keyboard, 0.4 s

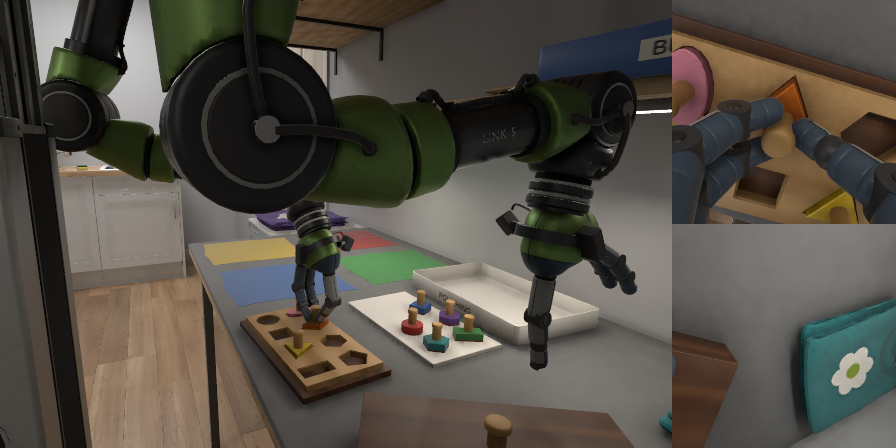R 287 200 455, 43 88 21, 79 -48 38, 126, tips 0 -75 146, 12 74 147, -12 74 147. L -32 299 688, -3 100 7, 65 7 -75, 3, tips 0 12 144, 12 -9 147, -12 -8 146. Base. Camera 1147, 0 20 98, 100 -1 0

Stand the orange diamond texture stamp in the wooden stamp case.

L> f3 x3
